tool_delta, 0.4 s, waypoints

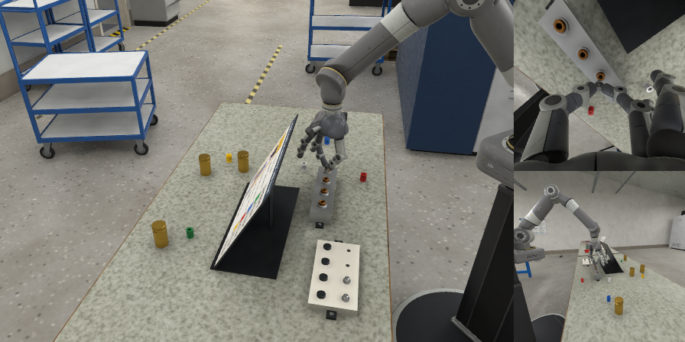R 210 728 1199, 0 100 0, -61 0 80, 7, tips 0 -17 175, 30 95 176, 0 13 178, -30 97 176. Base. Camera 854, -1 54 84, 100 2 0

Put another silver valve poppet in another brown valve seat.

R497504501500500500493t500506497i500500500m500490496r500500500 B500500500
